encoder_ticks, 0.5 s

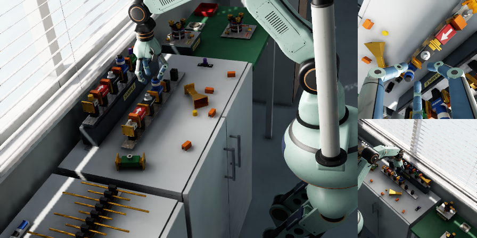R joints -3 26 81 0 64 -8, 543 26 160, 0 0 -100, 98 20 0, 47, tips 0 -31 146, 27 16 147, -27 16 146. Torso joints 272. Base. Camera -125 1326 1002, 33 -74 -58, -93 -35 -9
2017,2346,2973,2043,2781,1952,47,0,-31,146,27,16,147,-27,16,146,272,0,0,2048

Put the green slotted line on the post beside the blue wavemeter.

1865,2343,2961,2023,2799,1713,46,0,-31,146,27,16,147,-28,16,146,272,0,0,2048
